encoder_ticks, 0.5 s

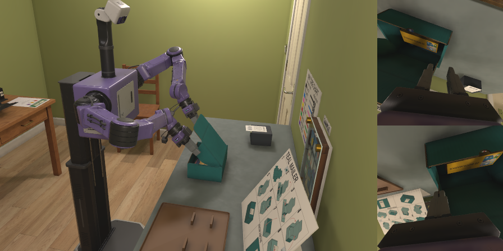R joints 95 44 74 132 -113 -97 128, 490 -105 135, 72 -1 -69, 3 100 2, 2. L joints 123 50 56 136 -102 -68 119, 466 116 158, 58 -15 -80, -1 98 -20, 36. Torso joints 772. Base. Camera 694 -1317 795, -18 90 -40, 98 21 2
3130,2552,2889,3548,759,946,3506,2,3443,2614,2683,3594,891,1269,3405,36,772,0,0,2048

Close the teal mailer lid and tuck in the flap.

3127,2552,2887,3549,750,949,3509,0,3305,2842,2777,3369,1638,1436,2718,36,774,0,0,2048
